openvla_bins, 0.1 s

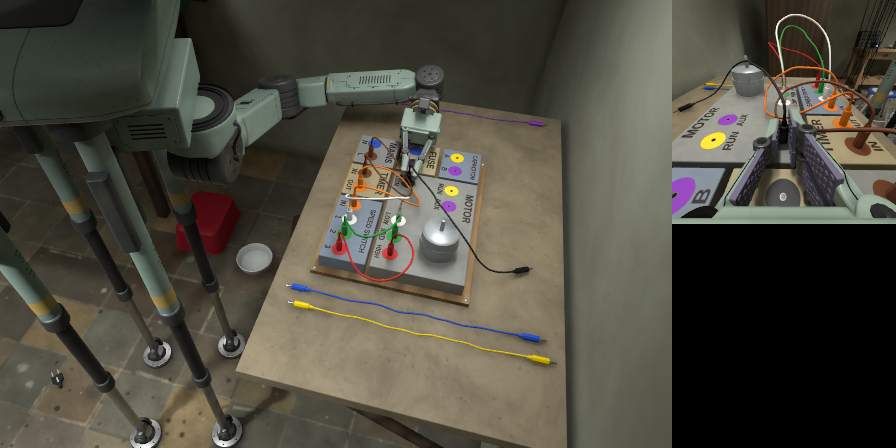R 158 -114 1119, -25 87 -43, -97 -20 16, 10. Base. Camera 845, 0 -65 -76

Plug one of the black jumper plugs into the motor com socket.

128 127 127 128 127 129 44 128 128 128
